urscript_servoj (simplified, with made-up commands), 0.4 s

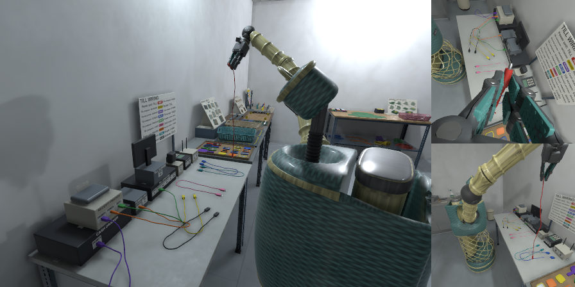R joints 151 41 48 43 -24 -115 -67, 696 -501 1503, 10 57 -81, 98 -18 0, 11. Torso joints 521. Base. Camera -106 699 1474, 58 -76 -31, -79 -61 2
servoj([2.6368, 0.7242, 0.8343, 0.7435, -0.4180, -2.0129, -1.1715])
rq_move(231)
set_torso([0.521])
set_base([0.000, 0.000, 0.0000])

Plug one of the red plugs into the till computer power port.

servoj([2.6362, 0.7232, 0.8363, 0.7465, -0.4175, -2.0108, -1.1680])
rq_move(244)
set_base([0.000, 0.000, 0.0001])
